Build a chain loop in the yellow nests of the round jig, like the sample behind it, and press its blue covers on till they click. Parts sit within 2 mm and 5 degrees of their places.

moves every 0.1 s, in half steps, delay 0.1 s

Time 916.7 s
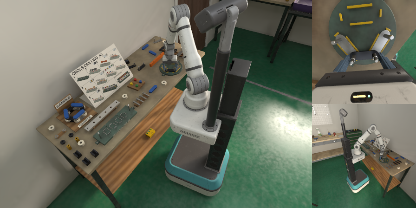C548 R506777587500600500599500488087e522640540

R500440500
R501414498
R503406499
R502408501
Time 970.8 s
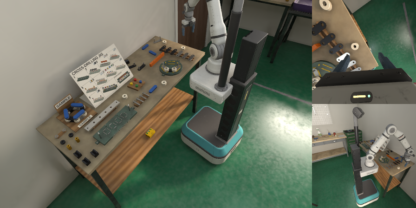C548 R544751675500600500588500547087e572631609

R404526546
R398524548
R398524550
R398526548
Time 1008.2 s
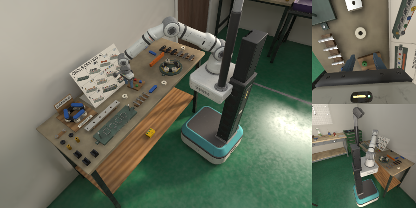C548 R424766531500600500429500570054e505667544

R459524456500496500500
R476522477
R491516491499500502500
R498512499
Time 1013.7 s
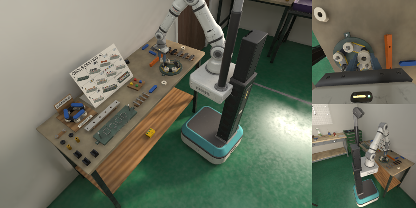C548 R492763602499600500427500569038e544630580

hold
hold
R500500500
hold
hold
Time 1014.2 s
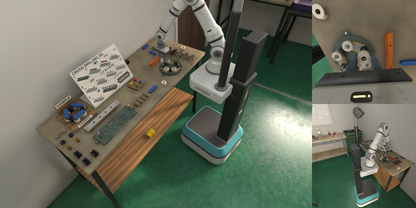C548 R492764603499600500427500569038e543631580

R501518498
R501536498
R501540498
R500530500
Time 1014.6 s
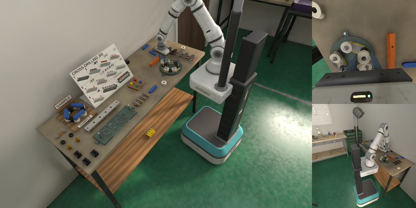C548 R492770602500600500427500569038e539633582

R500526500
R500526500
R500528500
R500524500
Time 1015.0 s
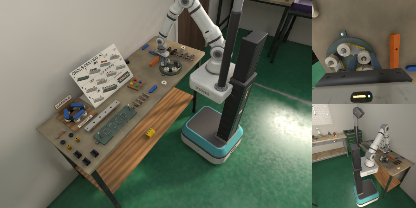C548 R492776602500600500427500569038e536636583

R500516500
hold
hold
R500500500500500500511
hold
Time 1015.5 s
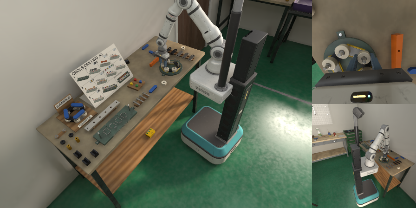C548 R492777602500600500427500569038e534637584

hold
hold
hold
hold
R500472500
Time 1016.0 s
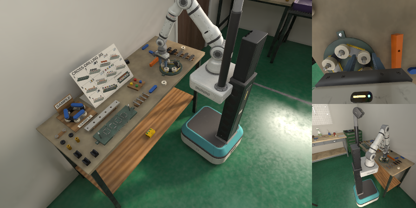C548 R492777602499600500427500569049e534637584

R500444496500500500505
R501432471
R501444443
R498468417
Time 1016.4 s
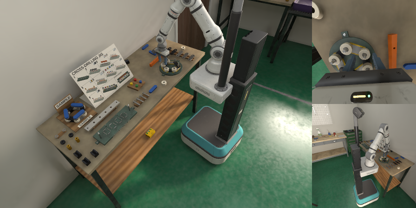C548 R492767599499600500427499569054e542631578

R498490403
R497502396
R498506394
R499506393
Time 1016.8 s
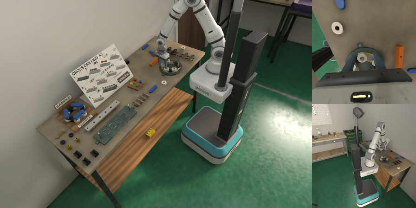C548 R492765579500600500428499569054e543629567

R500506395
R499514406
R499522424
R498526450
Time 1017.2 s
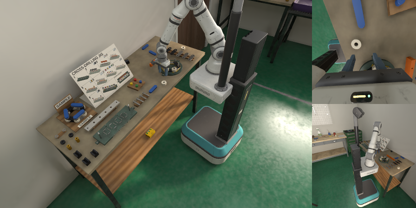C548 R492767559500600501427499569054e540629558

R498522472
R499516488
R500512496
R500506500
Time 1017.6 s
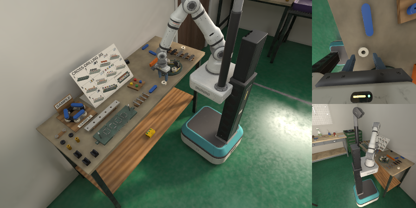C548 R492771553500600500428500569054e537631556

hold
hold
hold
R502518501
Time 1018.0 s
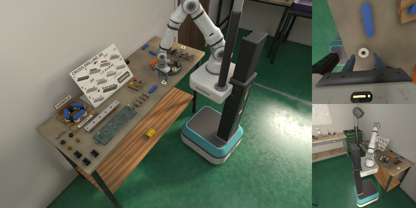C548 R492772553499600500427500569054e537632556

R504536502
R504544502498500499500
R503538499
R503530499
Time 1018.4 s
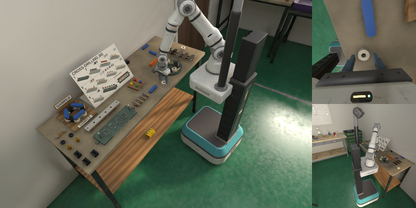C548 R492779553500600499428501569054e531636556

R500522500
R500512500
hold
hold
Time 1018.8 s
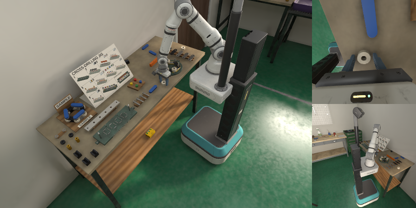C548 R492783553500600499428500569054e528638556

R500500500500498500476
hold
R500500500500500500500
hold
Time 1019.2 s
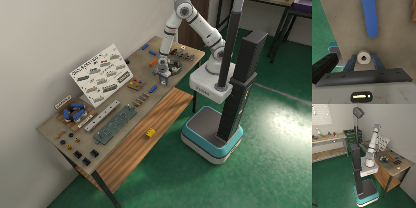C548 R492783553500600499427500568040e528638556

hold
hold
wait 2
R500470500
R499440502
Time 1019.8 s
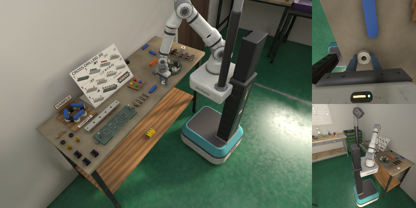C548 R492781553500600499427500569038e530637556

R505414507
R514410518
R529426541
R545452562
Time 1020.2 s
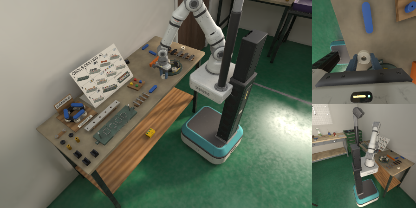C548 R495764557500600499427500568038e545627558

R555478578
R559496585
R561504585
R561506585
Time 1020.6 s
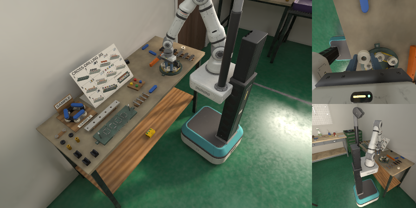C548 R507761574500600499427501568038e554623566

R561506585
R559506585
R553506577
R548504566
